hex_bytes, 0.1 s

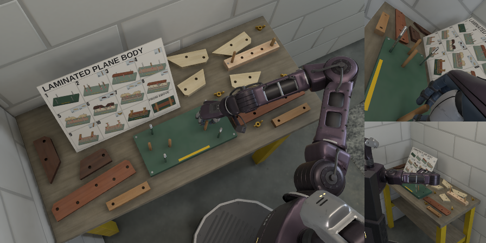R 99 1076 403, -4 100 0, -100 -4 8, 13, tips 12 27 105, 20 52 106, 5 52 105, -9 35 54, -18 32 49. Base. Camera 1177, 1 94 35, 100 -1 0

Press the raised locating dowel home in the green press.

7FF80579A800800800D67800800800800800800800800800800800800800800800800800800
